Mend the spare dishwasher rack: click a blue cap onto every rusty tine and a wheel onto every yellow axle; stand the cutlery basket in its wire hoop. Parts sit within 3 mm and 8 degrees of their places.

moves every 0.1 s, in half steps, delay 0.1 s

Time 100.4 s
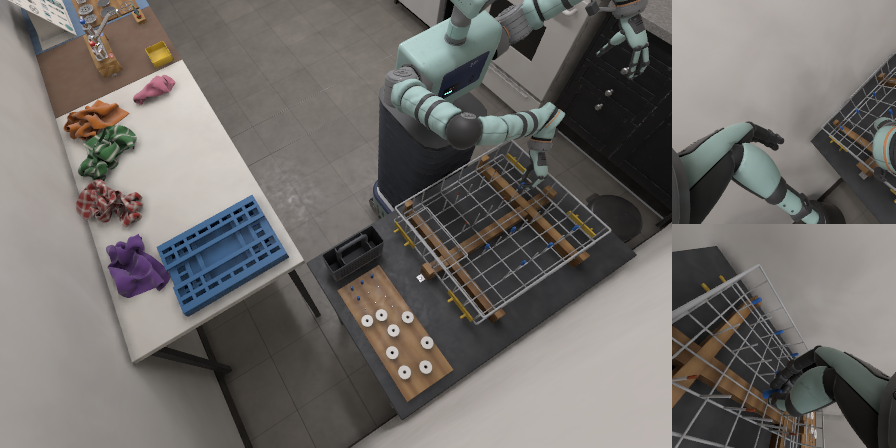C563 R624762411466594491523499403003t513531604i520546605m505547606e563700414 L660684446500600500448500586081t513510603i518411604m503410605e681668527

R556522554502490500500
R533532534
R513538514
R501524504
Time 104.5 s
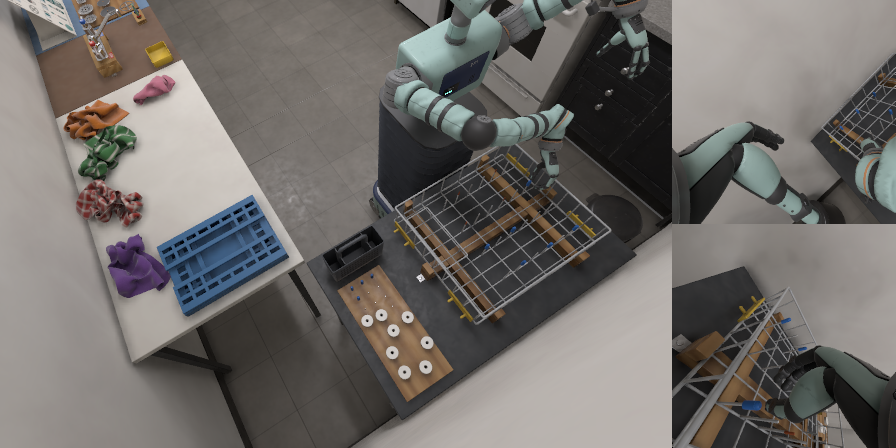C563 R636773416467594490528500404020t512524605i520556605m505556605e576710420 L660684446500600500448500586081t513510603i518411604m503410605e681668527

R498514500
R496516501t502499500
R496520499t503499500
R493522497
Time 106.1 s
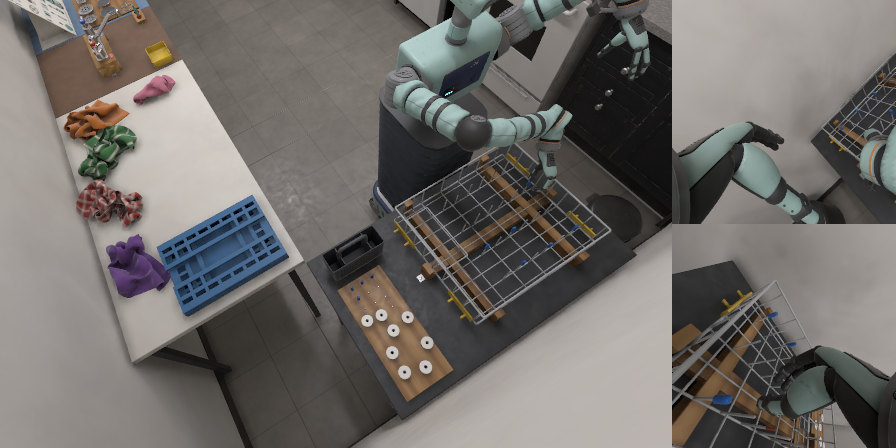C563 R629766410467594491526500403023t520521606i520556605m505556605e570705417 L660684446500600500448500586081t513510603i518411604m503410605e681668527

R408480439500510500500e415492460
R405490433500510502500e411498465
R406494435500510502500e413502471
R406498439500510500500e409506475
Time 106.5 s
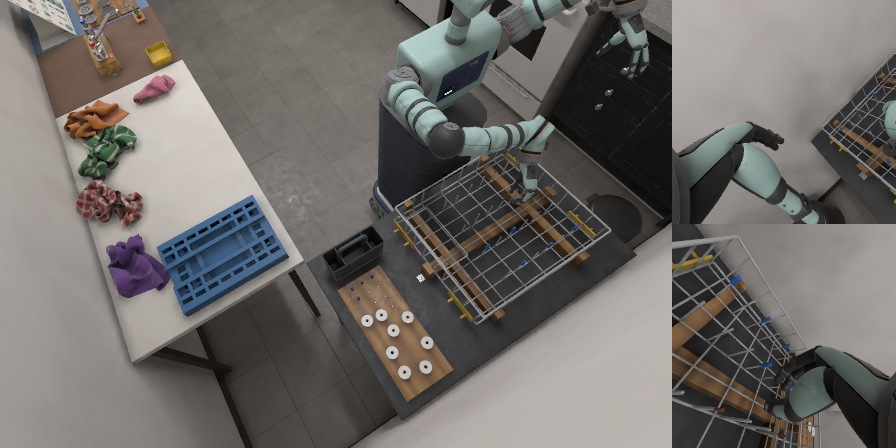C563 R610762397466594493519500402021t513523605i520556605m505556605e551702408 L659684446500600500448500586081t513510603i518411604m503410605e681668527

R406498439500510500500e409510481
R406496439500510502500e412508489
R407496441498510502500e417512494
R407496441498510500500
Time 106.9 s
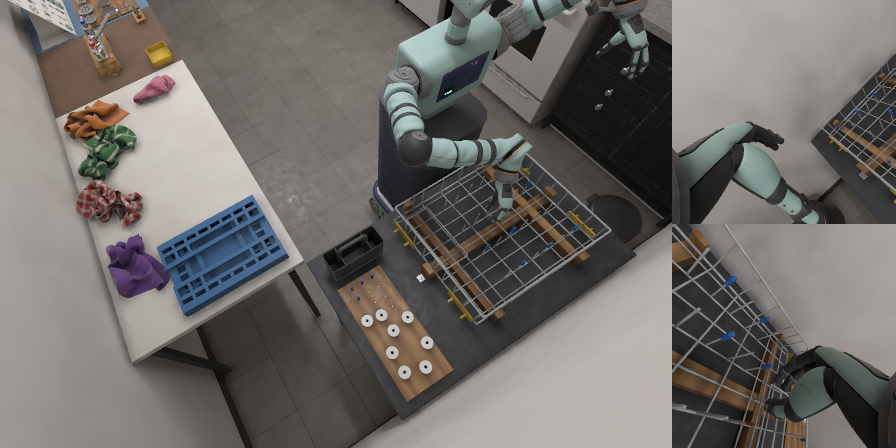C563 R589762383466594496511500401020t513523605i520556605m505556605e531703404 L659684446500600500448500586081t513510603i518411604m503410605e681668527

R405498441500510500500
R405498441500510500500
R406498445498510500500
R404498448498510502500
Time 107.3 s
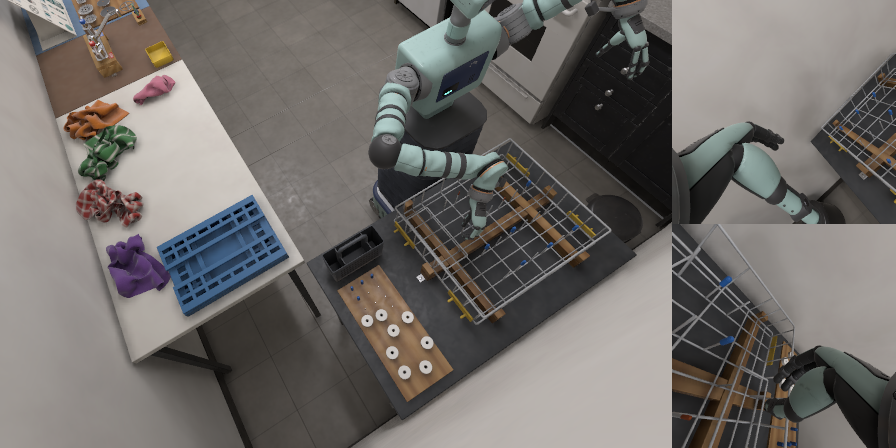C563 R569762370466594499504500400020t513523605i520556605m505556605e512705405 L659684446500600500448500586081t513510603i518411604m503410605e681668527

R402496450500510502500
R403496452500508500500
R401500454498508500500
R401504454498510500500
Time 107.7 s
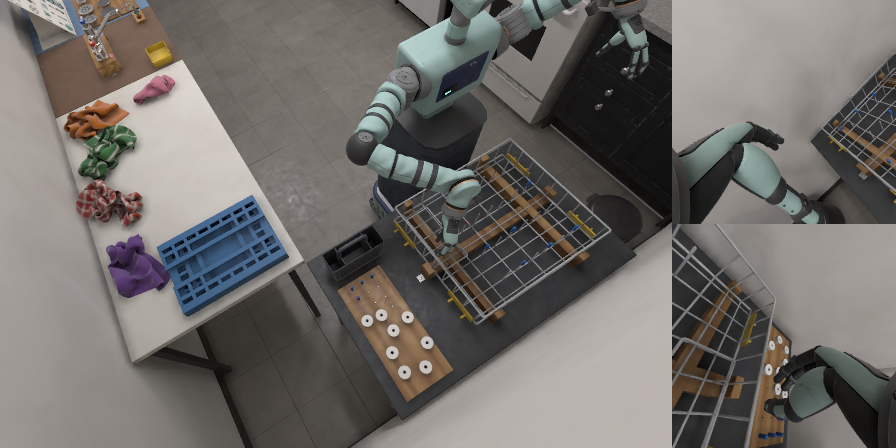C563 R547763358466594501497500400020t513523605i520556605m505556605e496706410 L659684446500600500448500586081t513510603i518411604m503410605e681668527

R402510456500510500500
R402518458500510500500
R404526460498510500500
R407534461498510500500
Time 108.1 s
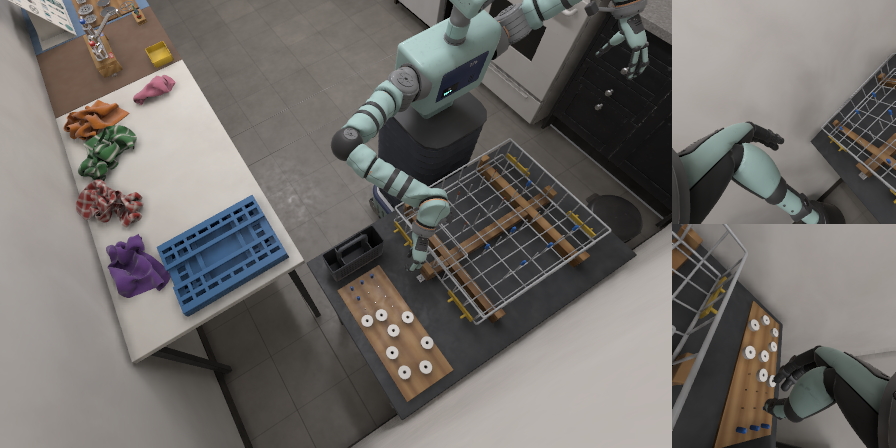C563 R525766348466594504489500401020t513523605i520556605m505556605e486708416 L659684446500600500448500586081t513510603i518411604m503410605e681668527

R407542463500508500500
R409546465500508500500
R412548467498510500500
R414550468498510500500
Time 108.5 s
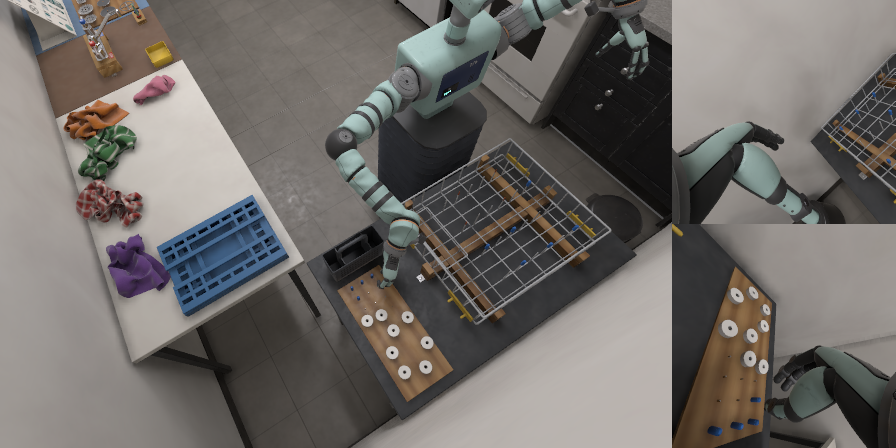C563 R505776340467594507482501402020t513523605i520556605m505556605e482711418 L659684446500600500448500586081t513510603i518411604m503410605e681668527

R423554472498508500500e510524488
R438556478498508500500
R465552487
R487544496
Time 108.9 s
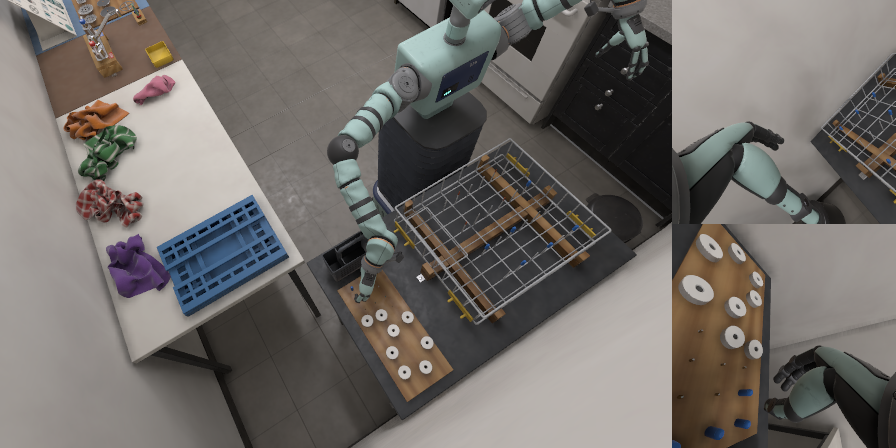C563 R489789333467594508476500403020t513523605i520556605m505556605e483716417 L659684446500600500448500586081t513510603i518411604m503410605e681668527

R498526502
hold
hold
hold
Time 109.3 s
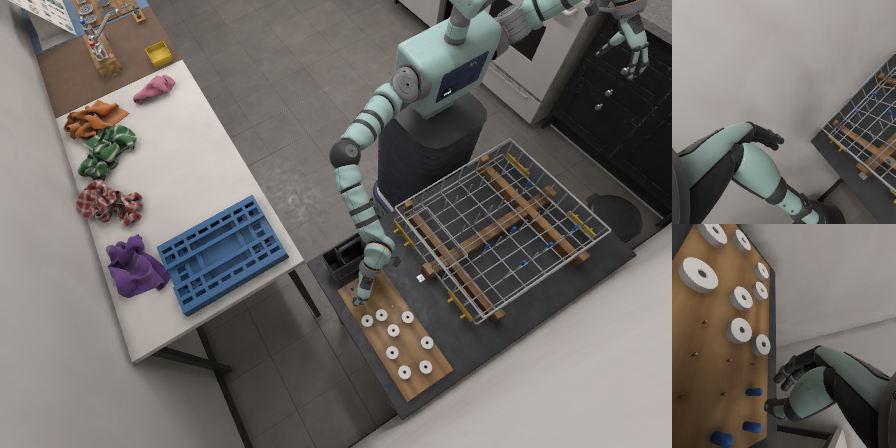C563 R488794333467594508476500403020t513523605i520556605m505556605e484720415 L659684446500600500448500586081t513510603i518411604m503410605e681668527

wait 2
R503496504
R505496503
R505494503
hold
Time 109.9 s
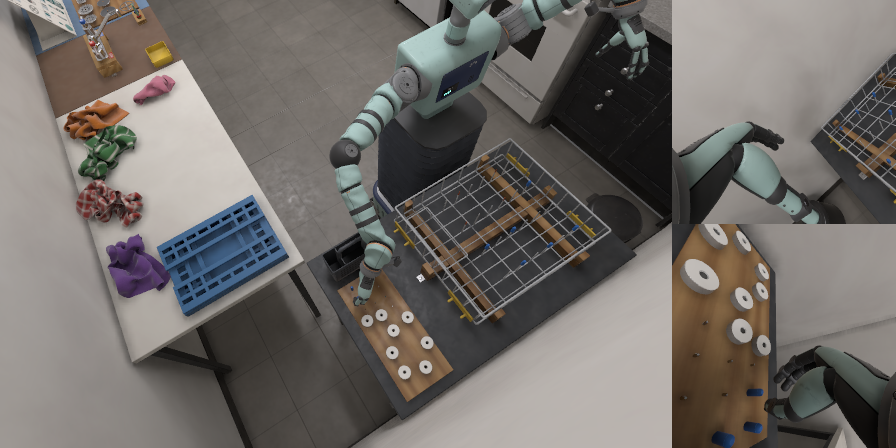C563 R489794333467594508476500403020t513523605i520556605m505556605e484720415 L659684446500600500448500586081t513510603i518411604m503410605e681668527

hold
hold
R498504502
R496512503
R496520503
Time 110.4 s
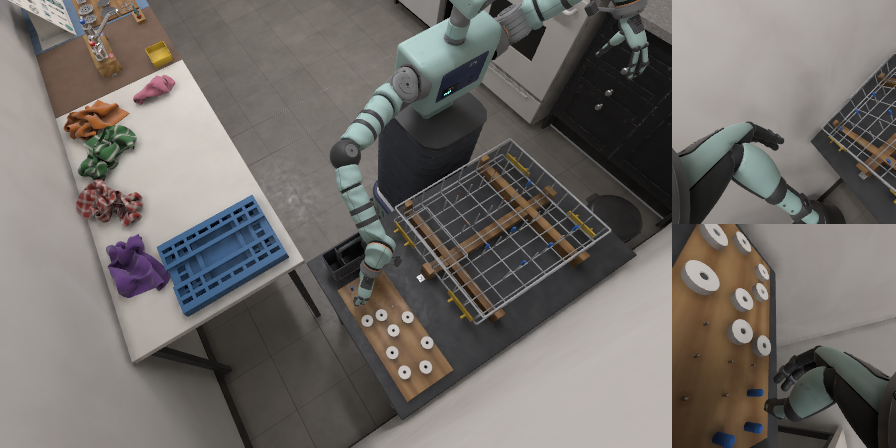C563 R489795333467594508476500403020t513523605i520556605m505556605e484721415 L659684446500600500448500586081t513510603i518411604m503410605e681668527

R498522502
R500520502
R500518502t500504499i500498500m501497500
R501512504t500506499i500496500m501495500
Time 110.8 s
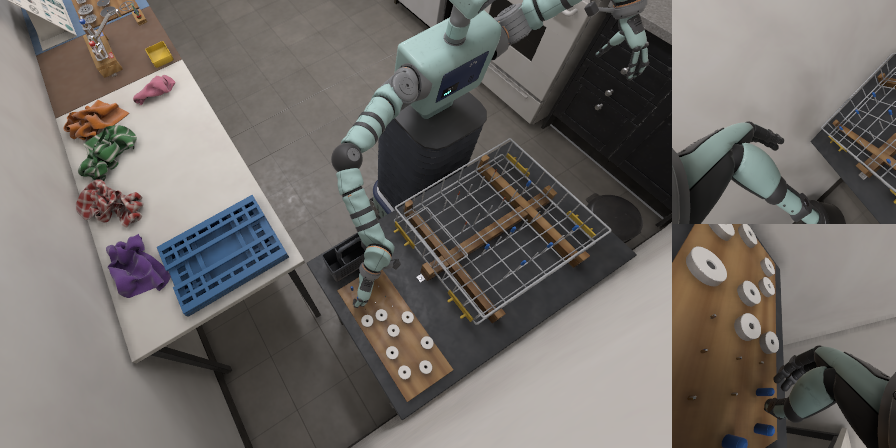C563 R488800333467594508476500403020t513523605i520556605m505556605e485723414 L659684446500600500448500586081t513510603i518411604m503410605e681668527

R501504504t500506500
Ri500496500m500495500
Rt500503500i500496500m500495500
Rt500503500i500496500
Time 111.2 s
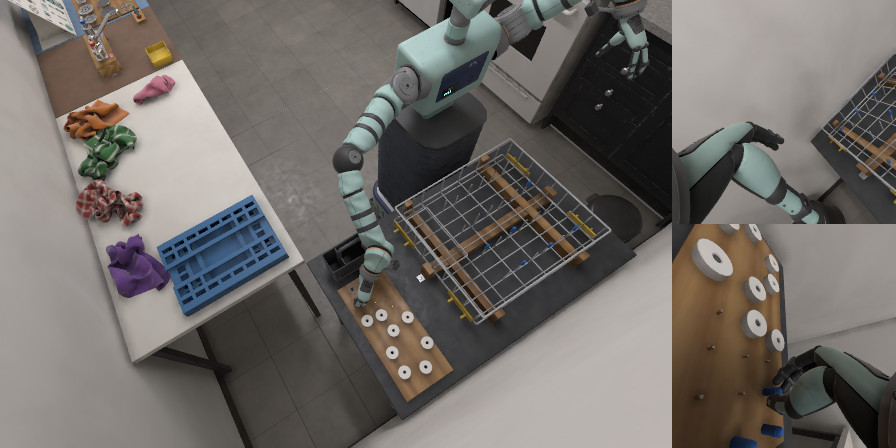C563 R488802333467594508476500403010t513529605i520552605m506551605e486724414 L659684446500600500448500586081t513510603i518411604m503410605e681668527

Rt500501500i499500500m500499500
Rt500505499i499499500m499498499
hold
R500492502
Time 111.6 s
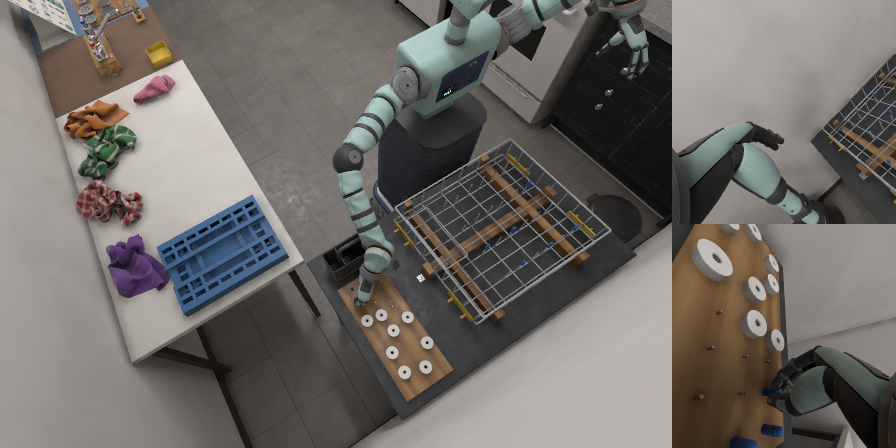C563 R488802333467594508476500403006t513530605i520550605m506548605e486724414 L659684446500600500448500586081t513510603i518411604m503410605e681668527

R503472504i500498499m500498499
R507450507i500497499
R525434515500498500500
R548428525
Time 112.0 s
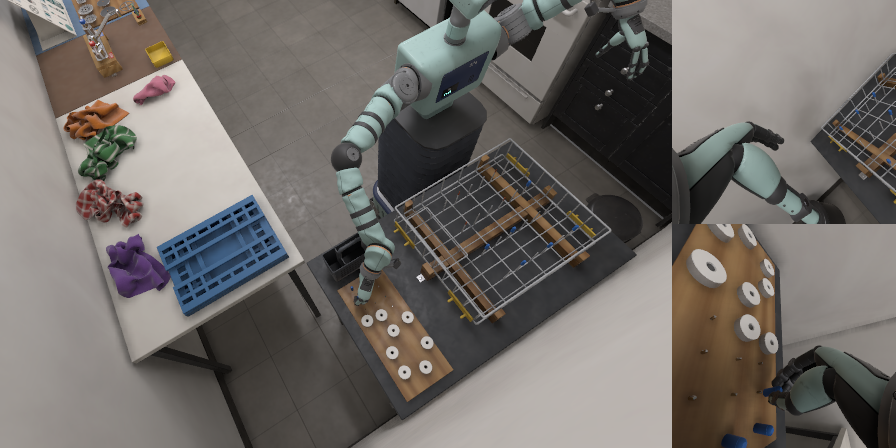C563 R489796334467594508476500403004t513532604i520549605m505547605e483719416 L659684446500600500448500586081t513510603i518411604m503410605e681668527

R572432533500496502500
R585440538500494502500
R592446541502494500500e510474498
R592448543502496500500
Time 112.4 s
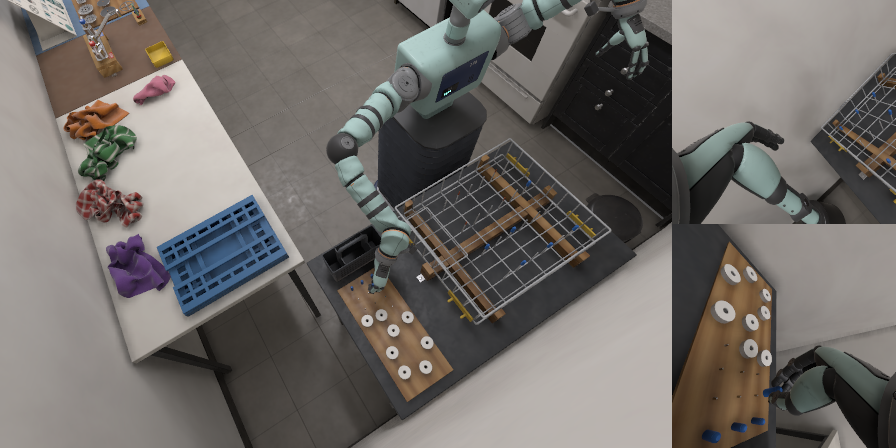C563 R503783339466594506479499402004t513532604i520549605m505547605e482714417 L659684446500600500448500586081t513510603i518411604m503410605e681668527

R592446543500496500500
R592448543500494500500
R594448542502494500500
R592448543502494500500
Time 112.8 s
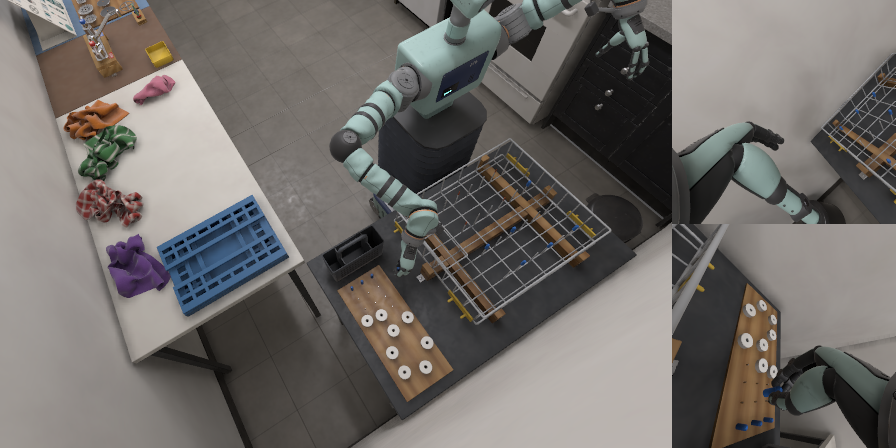C563 R522773348466594505483499401004t513532604i520549605m505547605e486710416 L659684446500600500448500586081t513510603i518411604m503410605e681668527

R594454544
R597464546500496500500
R597478548500494500500e562486473
R598488552502494500500
